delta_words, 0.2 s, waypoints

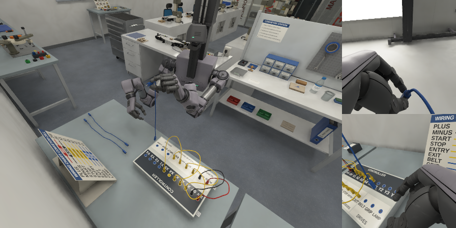R -139 705 716, 69 71 -17, -35 13 -93, 16, tips 15 25 124, 22 68 126, 5 44 74, -11 40 66, -27 38 59. L -48 326 515, -94 -11 -33, -15 98 12, 1, tips 14 -34 125, 21 -56 125, 5 -44 67, -12 -42 59, -27 -39 54. Base. Camera 936, 4 68 73, 100 -6 0

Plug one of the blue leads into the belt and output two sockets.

Rt500500500i499500500m500500500r500500500l500500499 L right 0 close 1t502494498i500505498m500500499r500500499l500500500 B500500500
